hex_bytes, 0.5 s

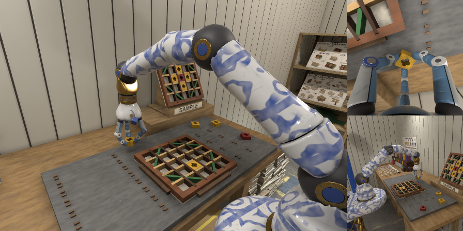R -150 383 658, -1 100 0, -99 -1 11, 36, tips 0 -23 145, 24 12 146, -24 12 146. Base. Camera 452, 2 39 92, 100 -4 0

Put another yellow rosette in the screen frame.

8543F76D4801838A2FDA88008157FA7D68007EA8258037F7800800800
